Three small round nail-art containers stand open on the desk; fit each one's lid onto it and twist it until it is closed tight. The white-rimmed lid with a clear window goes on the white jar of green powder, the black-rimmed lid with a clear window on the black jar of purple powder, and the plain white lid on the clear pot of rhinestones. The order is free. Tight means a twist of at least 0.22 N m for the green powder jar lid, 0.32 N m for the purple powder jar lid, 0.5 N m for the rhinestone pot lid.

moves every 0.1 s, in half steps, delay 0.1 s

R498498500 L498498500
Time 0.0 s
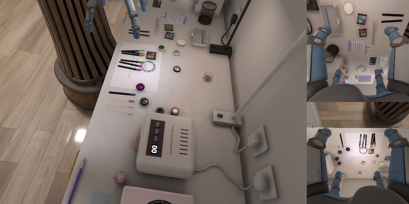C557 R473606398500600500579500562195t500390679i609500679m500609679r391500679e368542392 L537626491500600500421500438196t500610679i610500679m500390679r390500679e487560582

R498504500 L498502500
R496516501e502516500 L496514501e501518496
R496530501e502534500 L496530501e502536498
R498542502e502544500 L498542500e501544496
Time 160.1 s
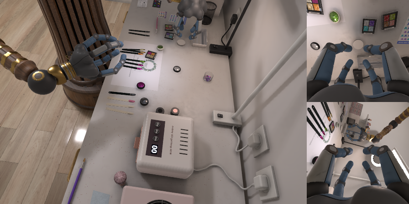C557 R470632386578500562530412463050t500465679i535500679m500535679r465500679e332606401 L548656451500600500444500583056t500538678i538500679m500463679r462500678e565524534

hold
hold
hold
hold
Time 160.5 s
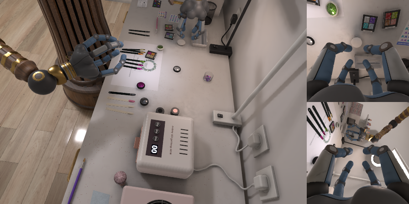C557 R470633386578500562530412463050t500465679i535500679m500535679r465500679e332607401 L550658452500600500440500580056t500538678i538500679m500463679r462500678e565525535

hold
L479516498
L463534498
L467542499
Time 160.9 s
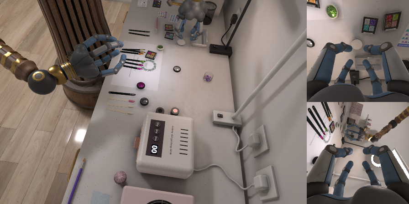C557 R470633387578500562530412463050t500465679i535500679m500535679r465500679e332607401 L547660451500600500440500580056t500538678i538500679m500463679r462500678e565526534

L479542498500500500500e495532477
L488536501
L494524501
L500510502
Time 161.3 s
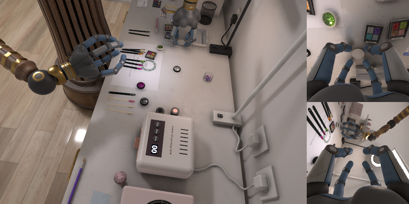C557 R470633386578500562530412463050t500465679i535500679m500535679r465500679e332607401 L544669451500600500440500580056t500538678i538500679m500463679r462500678e564533531

hold
hold
hold
Lt500495500i495500500m500506500r505500500
L498500500t500490500i489500500m500511500r510500500
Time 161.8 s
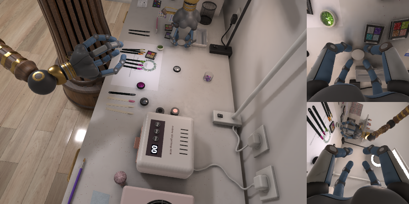C557 R470633386578500562530412463050t500465679i535500679m500535679r465500679e332607401 L544670451500600500440500580055t500538678i537500679m500463679r462500678e564534531

Lt500489500i489500500m500512500r511500500
Lt500495500i495500500m500502499r505500500
Lt500498499i496500498m500506497r504500498
Lt500496497i494500496m500508495r506500496
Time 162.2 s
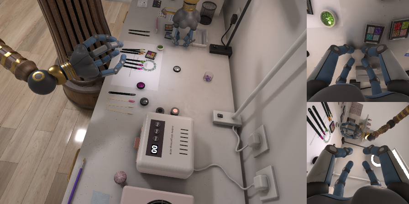C557 R470633386578500562530412463050t500465679i535500679m500535679r465500679e332607401 L544670451500600500441500580039t500529679i529500679m500470679r470500679e564534531

Lm500508497
Lt500495498i494500498m500507498r506500498
Li496500499
Li496500499m500505498r505500499
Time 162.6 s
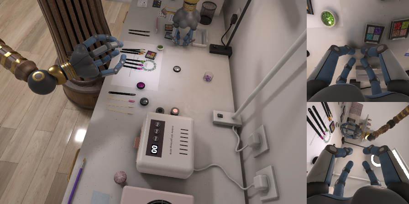C557 R470633386578500562530412463050t500465679i535500679m500535679r465500679e332607401 L544670451500600500441500580029t500525677i524500676m500476677r474500677e564534531

Lt500498499i495500498m500506498r505500498
L498502502t500497499i494500497m500507497r506500497
L498500502
L498498502
hold
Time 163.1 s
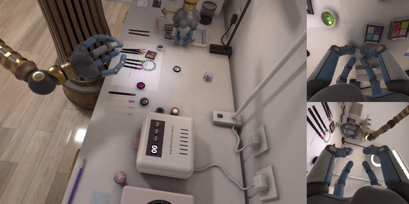C557 R470633386578500562530412463050t500465679i535500679m500535679r465500679e332607401 L544669451500600500441500580027t500523676i524500677m500477677r475500677e564534531

L498494500
L498492500
L498490502
L498488502
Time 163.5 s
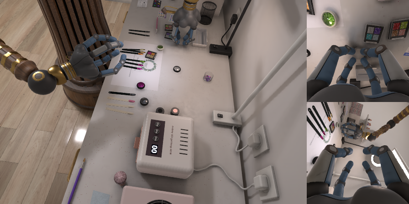C557 R470633386578500562530412463050t500465679i535500679m500535679r465500679e332607401 L544669451500600500441500580027t500524677i524500677m500478677r475501677e564534531

L500490500
hold
hold
hold
L498494502500496500500
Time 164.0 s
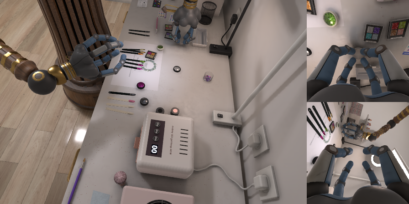C557 R470633386578500562530412463050t500465679i535500679m500535679r465500679e332607401 L544667451500600500441500580027t500524677i524500677m500478677r475501677e564533531

L498488500500492500500
L500484498500488500500
L499482496500484500500
L500480492500480500500
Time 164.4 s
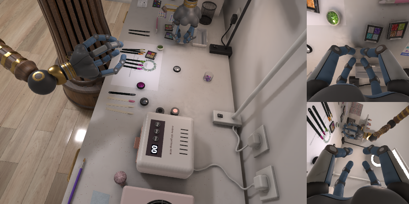C557 R470633386578500562530412463050t500465679i535500679m500535679r465500679e332607401 L544665451500600500436500577027t500524677i524500677m500478677r475501677e564532532

L501480487500474500500e500492490
L504480481500468500500e499494486
L505480476498466498500
L505482474498464498500
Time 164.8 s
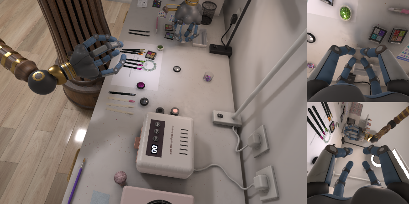C557 R470633386578500562530412463050t500465679i535500679m500535679r465500679e332607401 L545661447500600500422500563027t500524677i524500677m500478677r475501677e564530531

L504486472498462498500
L506488472498462498500
L508488470496464499500e497508484
L508490472496464499500e496508482
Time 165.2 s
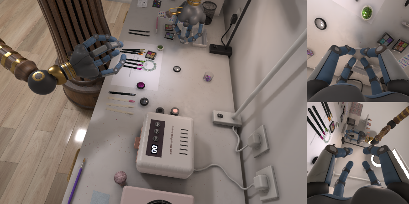C557 R470633386578500562530412463050t500465679i535500679m500535679r465500679e332607401 L546658441501600499408502538027t500524677i524500677m500478677r475501677e564532529

L510492471496464499500e497510484
L510494471494464499500e496512482
L510492471494462499500e496512482
L510494471494462499500e496520489
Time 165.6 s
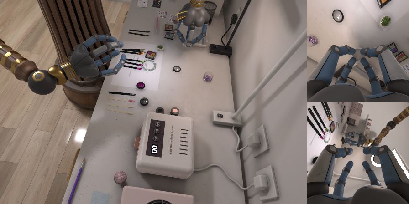C557 R470633386578500562530412463050t500465679i535500679m500535679r465500679e332607401 L549656434502600496401503511027t500524677i524500677m500478677r475501677e564534526

L510494471494464499500e495520487
L510494471494464499500e495518485
L510496471494464499500e495516485
L512496471492464500500e495516485
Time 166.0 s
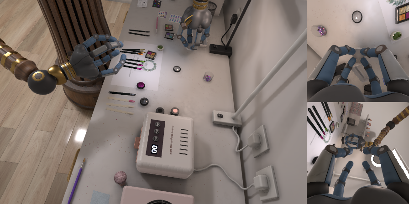C557 R470633386578500562530412463050t500465679i535500679m500535679r465500679e332606401 L551655427504600493402503482027t500524677i524500677m500478677r475501677e563537524

L513496473492464500500e495516487
L511498475492464500500e495516487
L513498473492464500500
L513498473490464500500
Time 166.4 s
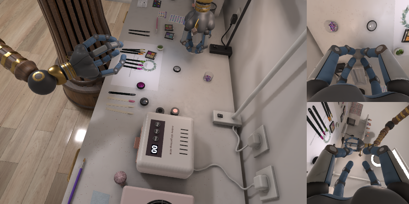C557 R470633386578500562530412463050t500465679i535500679m500535679r465500679e332607401 L554655421506599489411501455027t500524677i524500677m500478677r475501677e562539522

L513498475490464500500
L513498475490464500500
L513500475488464501500e494520489
L515500476488464503500e494516491
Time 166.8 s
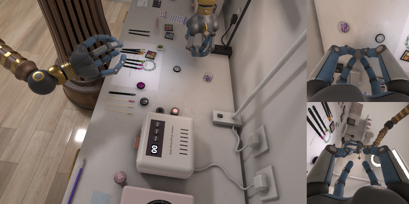C557 R470633386578500562530412463050t500465679i535500679m500535679r465500679e332606401 L558655414509598485427496432027t500524677i524500677m500478677r475501677e561544521

L515500476488464503500e494518491
L513500477488466503500
L514502479488468503500
L512502481488470503500e488544503
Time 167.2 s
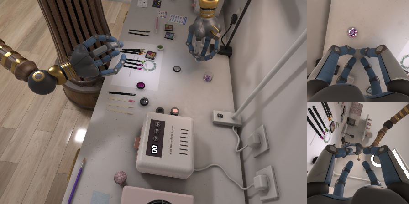C557 R470633386578500562530412463050t500465679i535500679m500535679r465500679e332607401 L561656408512597479448488415027t500524677i524500677m500478677r475501677e560548520

L509502484490474502500e479576515
L509502486490480502500e469596519
L509504492492484500500e466592515
L505506497494488499500e473566508
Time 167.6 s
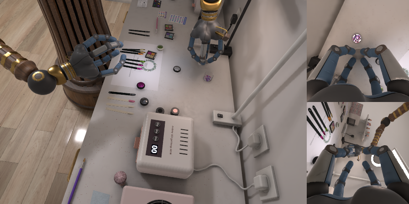C557 R470633386578500562530412463050t500465679i535500679m500535679r465500679e332606401 L564656404514596475467481408027t500524677i524500677m500478677r475501677e556562523

L502506498496492499500e482540500
hold
hold
hold
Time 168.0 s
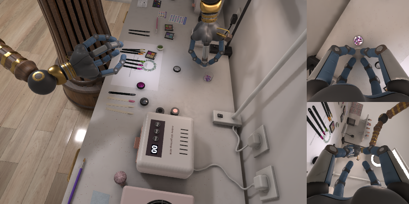C557 R470633386578500562530412463050t500465679i535500679m500535679r465500679e332607401 L565658403516595473473478406027t500524677i524500677m500478677r475501677e552571525

L498498502500500500500
hold
hold
L505500495500508500500e490516490
L512502487500516500500e483526487
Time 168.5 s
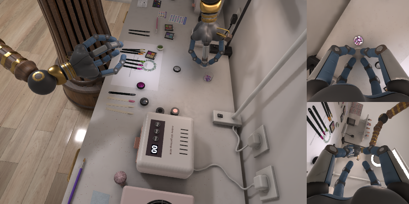C557 R470633386578500562530412463050t500465679i535500679m500535679r465500679e332607401 L565657403516595473472478407027t500524677i524500677m500478677r475501677e552571525

L511506483500512500500e485518479
L510506481
L510508479
L508510480
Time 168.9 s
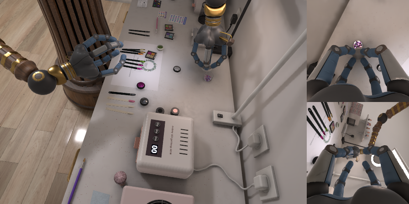C557 R470633386578500562530412463050t500465679i535500679m500535679r465500679e332606401 L568659399513595472466478409027t500524677i524500677m500478677r475501677e549575522

L507510486
L504508491
L503504493
L503500493
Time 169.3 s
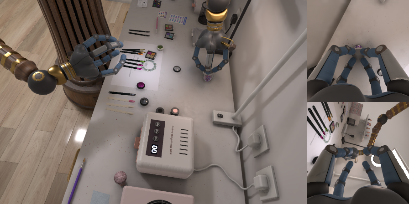C557 R470633386578500562530412463050t500465679i535500679m500535679r465500679e332606401 L569662396514595472466478409027t500524677i524500677m500478677r475501677e548575518

L503498495
L503498495502500500500
L505500493511500504500
L504500491519500510500e493470430
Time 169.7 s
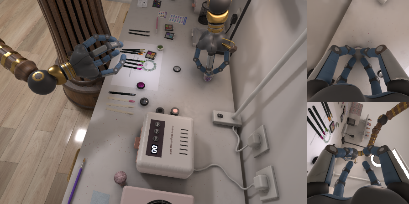C557 R470633386578500562530412463050t500465679i535500679m500535679r465500679e332606401 L570662394513596474466480408027t500524677i524500677m500478677r475501677e548575516

L504498491525500513500
L504496491527500513500
L500496492525500511500
L501496496521500510500
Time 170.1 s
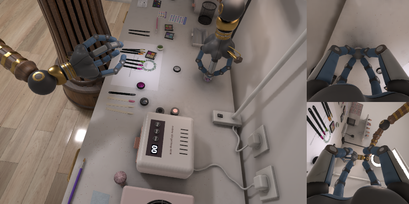C557 R470633386578500562530412463050t500465679i535500679m500535679r465500679e332606401 L571662392504600492467494406027t500524677i524500677m500478677r475501677e545568499

L498498500511500506500
L498500502
L501502504
L500504502
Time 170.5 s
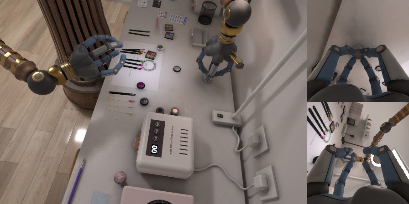C557 R470633386578500562530412463050t500465679i535500679m500535679r465500679e332606401 L571663392500600500467500406027t500524677i524500677m500478677r475501677e541566490

L498506502
L498504502
L498504502
hold
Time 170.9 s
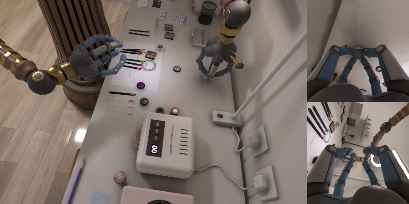C557 R470633386578500562530412463050t500465679i535500679m500535679r465500679e332606401 L571663392500600499467500406026t500524677i524500677m499478677r475501677e541566489

hold
L498512502
L498520502502506500500t500493497i487500494m501513494r513499494e485500479
L498524502502538500500t500487493i478500488m501522487r523499488e487494478
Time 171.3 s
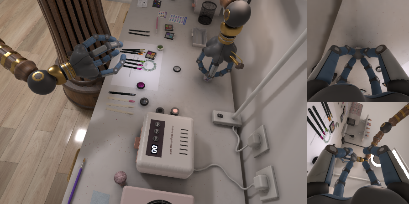C557 R470632386578500562530412463050t500465679i535500679m500535679r465500679e332606401 L571663392500600499467500406026t500523676i524500676m499478677r475501677e540566489

L498528502500574500500t500485492i475500486m501525485r525499486e489498480
L498530502500590500500e488504484
L498530502502592500500e486504485
L498530502502594500500e486506485
